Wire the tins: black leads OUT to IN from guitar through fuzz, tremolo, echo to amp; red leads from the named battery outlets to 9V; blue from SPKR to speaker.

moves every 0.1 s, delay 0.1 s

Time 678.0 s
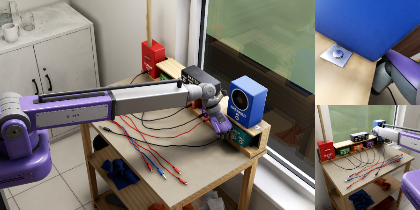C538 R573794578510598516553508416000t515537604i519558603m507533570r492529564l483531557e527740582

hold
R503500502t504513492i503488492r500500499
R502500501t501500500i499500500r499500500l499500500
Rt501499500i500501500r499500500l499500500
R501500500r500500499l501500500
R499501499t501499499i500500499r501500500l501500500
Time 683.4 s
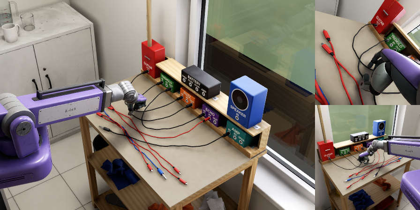C538 R471798627497600501538500592006t518530603i518566605m507536587r491531578l482533570e448742583

B488492500
B475483500
B463475499
B455470499
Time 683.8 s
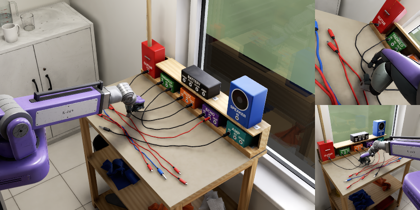C538 R468799623496600501537501593006t518530603i518566605m507536587r491531578l482533570e444742579

B452469499
B455470500
B462475500
B472481500
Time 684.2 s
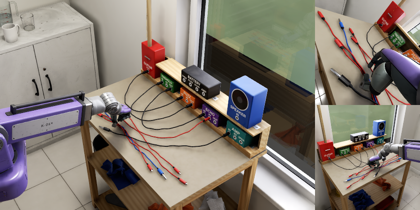C538 R453798604497600501537500593006t518530603i518566605m507536587r491531578l482533570e429742561

B485490500
hold
hold
R501500500
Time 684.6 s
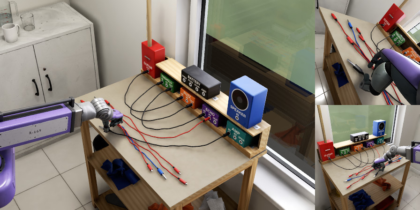C538 R447798597497600501537500593006t518530603i518566605m507536587r491531578l482533570e423743553

hold
hold
hold
hold
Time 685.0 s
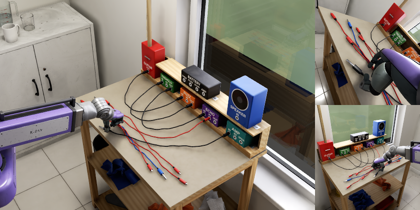C538 R447799597497600501537500593006t518530603i518566605m507536587r491531578l482533570e423742554

R496501501
R493504502
R492508502500501500500
R494510501
R496511501
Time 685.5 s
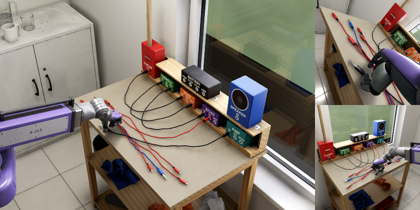C538 R445800598497600501538501593006t518530603i518566605m507536587r491531578l482533570e421744554

R497512500
R499510500
R500508499
R500504499
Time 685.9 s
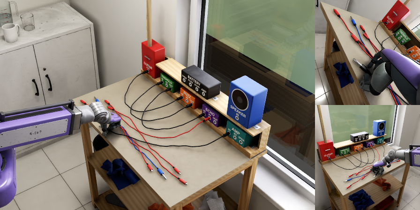C538 R444805599497600501538501592006t518530603i518566605m507536587r491531578l482533570e421748555

Rt500500501
hold
Rt500503500i500498501
Rt500505500i500497501
hold
Ri500496500
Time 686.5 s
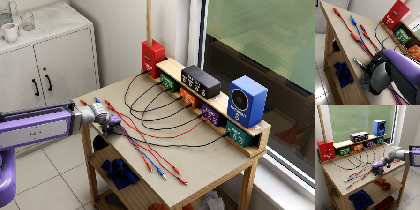C538 R444806599497600501538500592003t518532604i518564604m507536587r491531578l482533570e421749555

Rt500502500i500496500
hold
Rt500499500i500500501m500500499r500500499
Rt500501498i500498499m500498496r500499496l501499497
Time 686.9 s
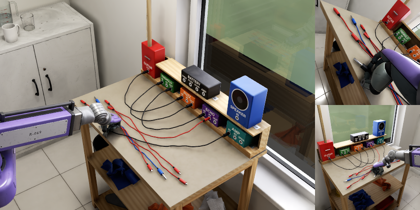C538 R444806599497600501538500592000t518535604i519561604m507536587r491531578l482533570e421749555

Rl502499496
Rt500504499i500497499m500498496r501499496
Rm500498496r501499496l502500496
Rm500498496r500499496l501499496
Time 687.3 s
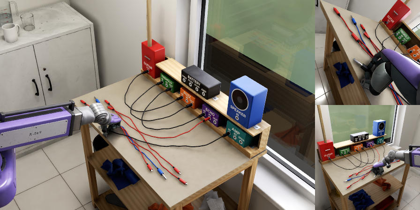C538 R444806599497600501538500592000t518535603i519560603m507535583r491530575l483531566e421749555

Ri500497500m500499496r500499496
Rm500499496r500499496l501499496
Rm500499496r500499496
hold
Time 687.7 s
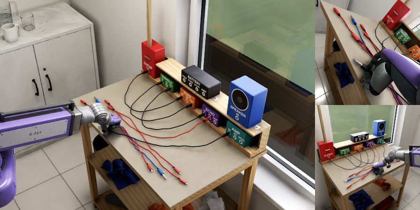C538 R444806599497600501538500592000t517536603i519560603m507533578r492529571l483530562e421749555

Rm500500497r500500497l500501499
Rt501505498i501494498l500501500
R500499499t502513493i503487493m500501499r500501498l500501502
R500497499t503521486i505480486l500500501
R500493499t503523484i505479484m500500498r500500497l501500500
